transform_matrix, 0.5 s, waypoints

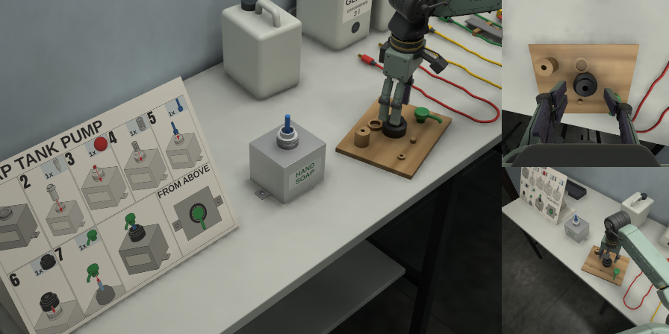R 654 125 79, 0 0 -100, 27 -96 0, 64. Camera -77 1158 1001, 57 -49 -66, -66 -75 -2
matrix: 0.963 0.269 0.003 0.654 0.269 -0.963 0.000 0.125 0.002 0.001 -1.000 0.079; gripper: 0.064

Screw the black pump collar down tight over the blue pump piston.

matrix: 0.963 0.268 0.002 0.655 0.268 -0.963 0.000 0.125 0.002 0.001 -1.000 0.036
